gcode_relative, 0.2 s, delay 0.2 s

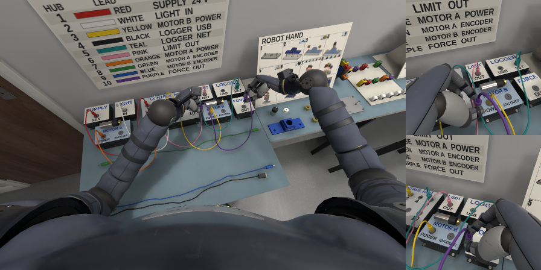R 542 -176 153, -14 55 -82, 97 24 0, 2, tips 14 35 124, 16 58 126, 7 45 63, -10 43 56, -22 42 51. L 493 11 152, 14 -56 -82, -97 -25 0, 2, tips 15 -33 124, 16 -56 126, 6 -45 63, -10 -43 56, -22 -42 51. Base. Head 0 63. Camera 114 0 666, 45 0 -89, 0 -100 0

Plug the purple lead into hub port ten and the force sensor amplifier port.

T1 G91 G1 X9.1 Y-4.8 Z-1.3 A0.0 B0.1 C-7.8 S0.0
T2 G91 G1 X11.4 Y7.9 Z0.4 A0.0 B0.1 C0.7 S0.0
